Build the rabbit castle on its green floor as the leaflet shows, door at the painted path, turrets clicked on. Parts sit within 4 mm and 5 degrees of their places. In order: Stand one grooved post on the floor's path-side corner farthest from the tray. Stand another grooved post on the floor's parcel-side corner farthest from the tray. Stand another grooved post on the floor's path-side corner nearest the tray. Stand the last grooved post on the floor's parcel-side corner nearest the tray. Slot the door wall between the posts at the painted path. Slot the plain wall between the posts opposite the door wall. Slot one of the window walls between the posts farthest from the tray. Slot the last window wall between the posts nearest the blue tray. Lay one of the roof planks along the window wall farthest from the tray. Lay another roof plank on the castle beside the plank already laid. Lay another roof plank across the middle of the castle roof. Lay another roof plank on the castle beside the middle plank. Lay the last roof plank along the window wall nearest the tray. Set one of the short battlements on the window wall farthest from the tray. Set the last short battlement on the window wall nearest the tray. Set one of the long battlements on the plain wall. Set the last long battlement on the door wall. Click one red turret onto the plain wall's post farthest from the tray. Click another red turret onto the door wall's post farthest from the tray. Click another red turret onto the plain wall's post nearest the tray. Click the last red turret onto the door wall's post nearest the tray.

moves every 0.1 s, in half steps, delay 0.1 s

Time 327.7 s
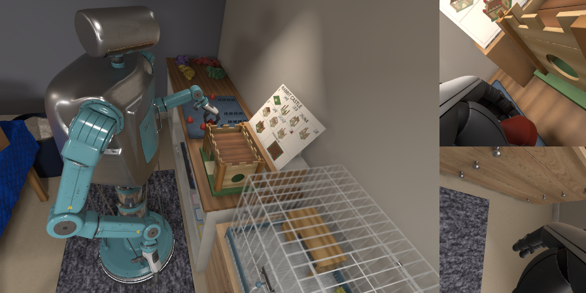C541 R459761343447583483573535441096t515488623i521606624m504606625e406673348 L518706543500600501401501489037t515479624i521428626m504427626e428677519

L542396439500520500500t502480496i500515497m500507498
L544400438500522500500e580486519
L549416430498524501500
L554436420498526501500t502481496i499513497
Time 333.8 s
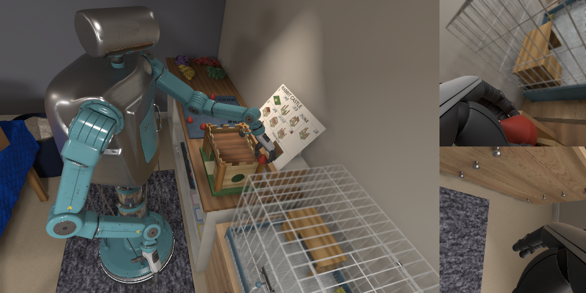C541 R459761343447583483573535441096t515488623i521606624m504606625e406673348 L580686451505600499414505551036t516479624i521428625m504427625e494649497

Lt502470491i500521494m500511497
L498502501t501487497i500509498m500505499
Lt500501500i500499500m500499500
Lt500501500
Lt500501500i499498500m500498500
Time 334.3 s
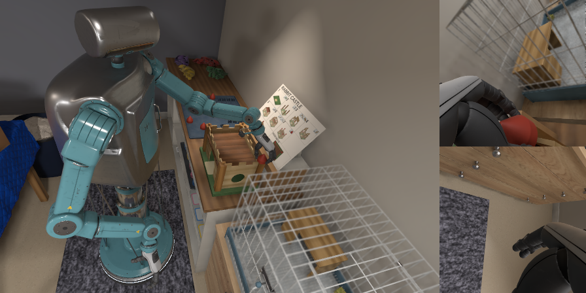C541 R459761343447583483573535441096t515488623i521606624m504606625e406673348 L580686451505600499414505551038t516480624i521427625m504427625e494649497

Lt500501500i500498500m500498500
Lt500504500i500496500m500495500
Lt500509500i500492500m500491500
Lt500507500i500494500m500493500
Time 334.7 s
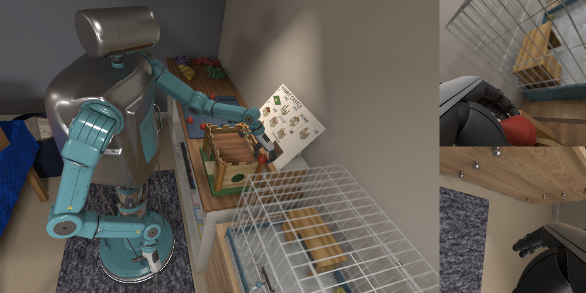C541 R459761343447583483573535441096t515488623i521606624m504606625e406673348 L580687451505600499414505551045t516483624i521423626m504423625e494649497

Lm500497500
Lt499501500
L500490500
L500478500
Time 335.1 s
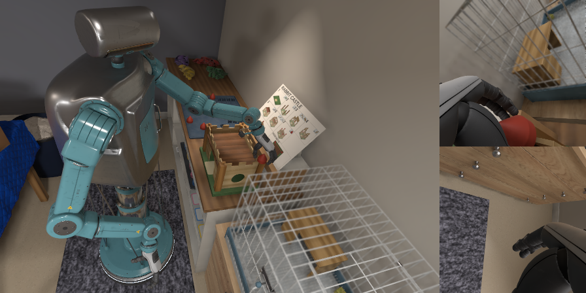C541 R459761343447583483573535441096t515488623i521606624m504606625e406673348 L580687451505600499414505551056t515489624i521418626m504418625e494649497

L501458502t500499500
L501442502
L498428504
L494424509
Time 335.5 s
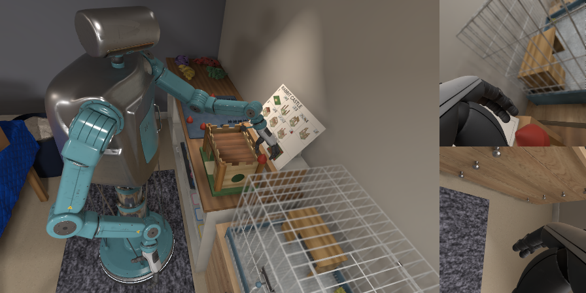C541 R459761343447583483573535441096t515488623i521606624m504606625e406673348 L580677451505600499414505551055t515489624i521418626m504418625e495647498

L485434526
L472456546e495496550
L457484571
L446506592
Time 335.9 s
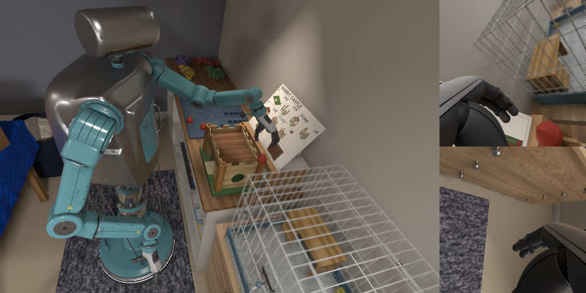C541 R459761343447583483573535441096t515488623i521606624m504606625e406673348 L575664459506600499414505551055t515488624i521418626m504418625e496644504

L439520603499500503500
L437526604
L436528605501498502500
L437530607501496502500
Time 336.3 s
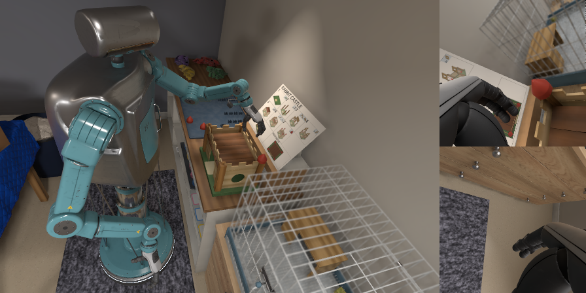C541 R459761343447583483573535441096t515488623i521606624m504606625e406673348 L562668481505600499414505550055t515488624i521418626m504418625e485651522

L437530607499490503500
L436532605499484503500
L437532604499478503500
L439534603500472504500
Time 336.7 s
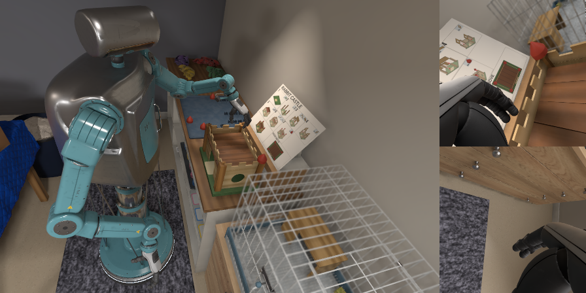C541 R459761343447583483573535441096t515488623i521606624m504606625e406673348 L549674504505600499409505542055t515488624i521418626m504418625e467655539

L439536603500470504500
L440540601501472502500e406496539
L442550597501474502500e410500525
L445560593499474503500e417502514
